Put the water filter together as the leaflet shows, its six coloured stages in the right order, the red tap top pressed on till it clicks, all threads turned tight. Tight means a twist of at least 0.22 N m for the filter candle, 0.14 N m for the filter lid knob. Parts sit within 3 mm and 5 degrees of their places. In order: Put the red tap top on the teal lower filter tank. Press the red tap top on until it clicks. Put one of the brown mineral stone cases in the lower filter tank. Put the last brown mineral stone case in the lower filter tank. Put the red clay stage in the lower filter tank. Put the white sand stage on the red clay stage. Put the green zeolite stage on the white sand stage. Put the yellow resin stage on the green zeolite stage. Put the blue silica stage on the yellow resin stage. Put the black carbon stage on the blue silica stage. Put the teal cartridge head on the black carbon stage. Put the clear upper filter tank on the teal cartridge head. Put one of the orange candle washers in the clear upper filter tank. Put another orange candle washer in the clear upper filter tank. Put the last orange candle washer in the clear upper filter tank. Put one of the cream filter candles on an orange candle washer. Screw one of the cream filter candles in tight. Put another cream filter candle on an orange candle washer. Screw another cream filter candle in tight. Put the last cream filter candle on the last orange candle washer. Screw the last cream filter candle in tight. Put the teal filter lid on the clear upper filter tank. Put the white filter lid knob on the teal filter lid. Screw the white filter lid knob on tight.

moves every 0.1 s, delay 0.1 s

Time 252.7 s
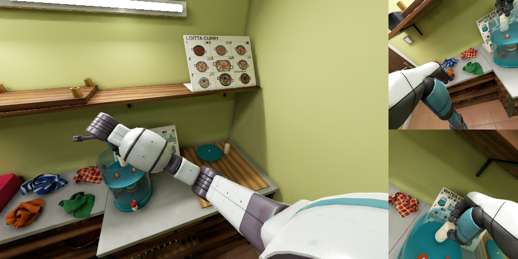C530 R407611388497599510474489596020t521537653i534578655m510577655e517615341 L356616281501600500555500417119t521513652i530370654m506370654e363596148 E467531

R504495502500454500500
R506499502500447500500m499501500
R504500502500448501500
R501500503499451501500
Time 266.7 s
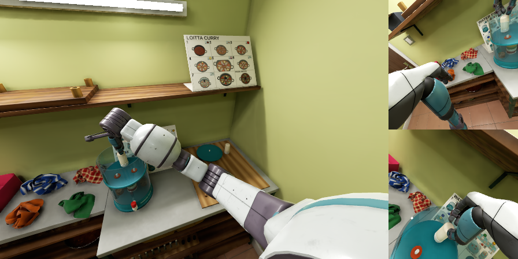C530 R407611388494599509429490570019t522539653i534578655m510578655e528614345 L356616281500600501555500417119t521513652i530370654m506370654e362596148 E467531

R502500503498449502500
R500501504498452502500
R499504503499461501500
R500510502499479501500
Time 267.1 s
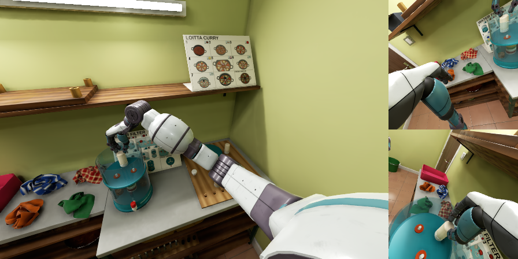C531 R408611389490599503401490508019t521538654i534578655m509578655e534607350 L356616281500600501555500417119t521513652i530370654m506370654e362596148 E467531

R501515500
hold
R501509499499507500500
R501509498499524499500i500500499m501499500
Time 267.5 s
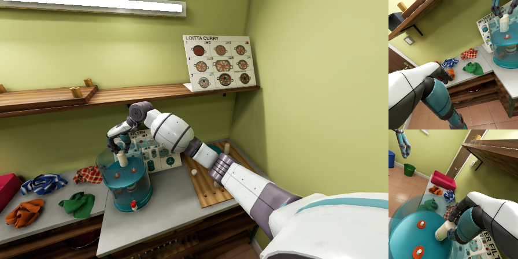C530 R407613390488599502401488507020t521538654i534578655m509579654e534609350 L355616281500600501555500417119t521513652i530370654m506370654e362597148 E467531

R502509497499539498500
R502509497499546498500m501498501
R500509496499549499500e480520483
R498509497499552499500i499499500m500496500
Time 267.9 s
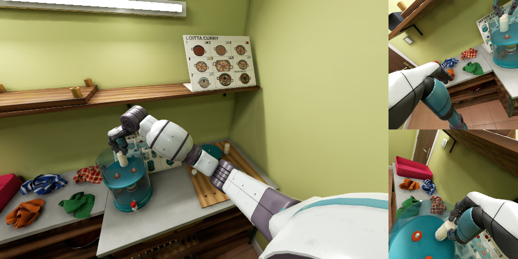C530 R408613389490599508425488565021t521538654i534579654m510580655e532616345 L355616281500600501555500417119t521513652i530370654m506370654e362597148 E467531

R495509499499555498500
R495508500500547498500i499499501
R497506500500526498500m499496500
Rt504501500
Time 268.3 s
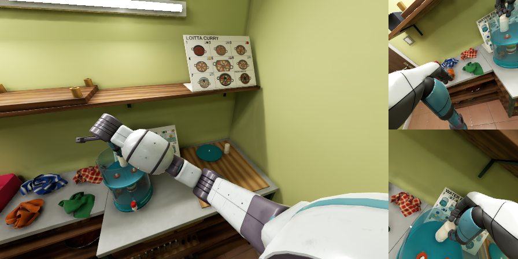C530 R407613389496599511476489596021t517537653i533578655m509579655e516618339 L356616281501600501555500417119t521513652i530370654m506370654e362596149 E467531

Ri500499500m499496499
Rt506501500
R500502500t506501500m500497498
R499494500t507502500
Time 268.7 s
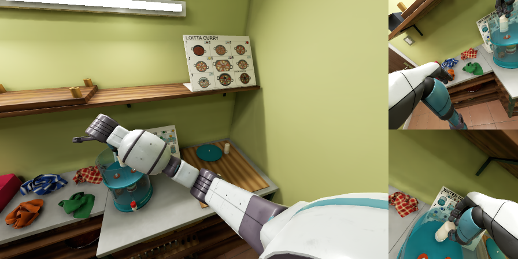C530 R407613388497599511476489597021t519537653i534578655m509578655e515618338 L356616281500600501555500417119t521513652i530370654m506370654e362596148 E467531

R500491501500490499500
R501492501500467500500m500499499e532495514
R504498502500450500500t498500500m500502501
R506500503500446501500i500501500
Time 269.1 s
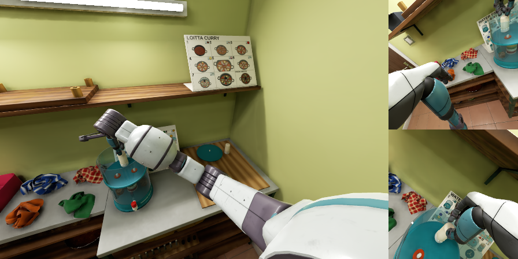C530 R407611388495599509438490578018t525539653i533577655m509576654e526615344 L356616281501600501555500417119t521513652i530370654m506370654e362596148 E467531

R504500503499448502500t497499500m500502501
R501500504498451501500
R499501504499453501500
R500506503499467502500
